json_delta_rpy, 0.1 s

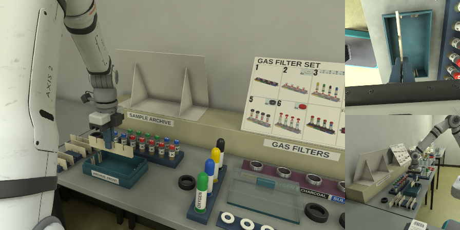R 448 318 117, 0 1 -100, 98 22 0, 2. Camera 42 -227 486, 75 54 -37, 60 -80 3

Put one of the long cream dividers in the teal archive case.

{"arm": {"position": {"x": 0.2, "y": -0.1, "z": -2.0}, "grip": 0.00}}
